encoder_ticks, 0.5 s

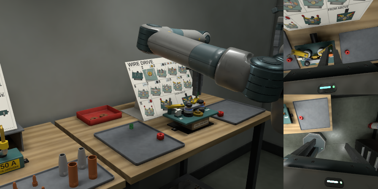R joints 124 63 -88 118 -60 110 -119, 433 -350 321, 0 0 -100, 0 -100 0, 128. L joints 102 23 -97 100 -79 86 -91, 583 54 127, 0 0 -100, 22 -98 -1, 17. Torso joints 629. Base. Camera -433 881 499, 85 -44 -29, -46 -89 1
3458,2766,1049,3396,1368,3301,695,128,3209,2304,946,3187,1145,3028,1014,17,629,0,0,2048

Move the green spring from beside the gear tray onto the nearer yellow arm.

3457,2766,1049,3395,1368,3301,695,128,3197,2305,941,3190,1131,3019,1016,0,629,0,0,2048
